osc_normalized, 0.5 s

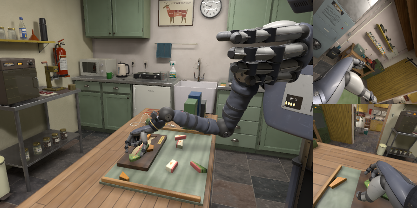R 452 -494 906, 41 25 -88, 58 -82 4, 38, tips 15 9 124, 15 81 125, 6 43 74, -10 40 66, -21 39 59. L 572 78 1371, 77 -63 -1, -63 -77 12, 96, tips 15 12 123, 21 -106 124, 4 -106 125, -13 -107 122, -28 -104 102. Base. Camera 826 288 1358, -51 -82 -26, -85 53 1

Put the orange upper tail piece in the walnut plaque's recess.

[0.451, 0.429, -0.062, 0.118, -0.131, -0.099, 0.25, -0.001, -0.003, 0.001, 0.000, 0.018, 0.000, 0.000, 0.002, 0.003, 0.000, 0.008, -0.001, -0.003, 0.000, 0.004, 0.000, 0.000, 0.000, 0.000, 0.000, 0.000, -1.00, 0.000, 0.000, 0.000, 0.000, 0.000, 0.000, 0.000, 0.000, 0.000, 0.000, 0.000, 0.000, 0.000, 0.000, 0.000, 0.000, 0.000, 0.000]
